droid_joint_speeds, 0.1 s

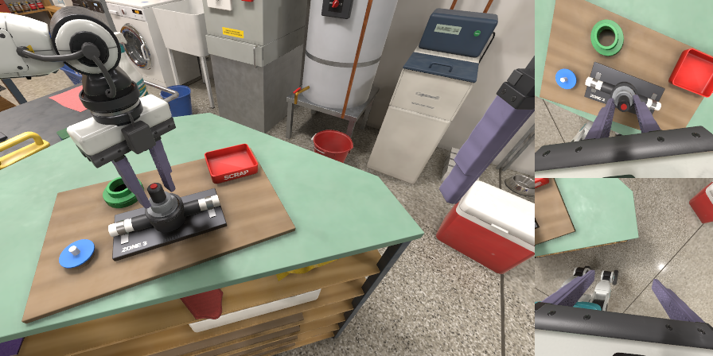R joints -19 132 42 114 132 -88 46, 356 -259 250, 0 0 -100, 0 -100 0, 128. L joints 114 49 -110 105 -75 84 107, 451 236 109, 0 0 -100, 81 -58 0, 42. Torso joints 364. Base. Camera 152 6 456, 71 5 -70, 7 -100 0

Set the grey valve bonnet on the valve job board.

[0.00, 0.00, 0.00, 0.00, 0.00, 0.00, 0.00, 0.00, 0.00, 0.00, 0.00, 0.00, 0.00, 0.00, 0.00, 0.93, 0.000, 0.000, 0.000, 0.00]
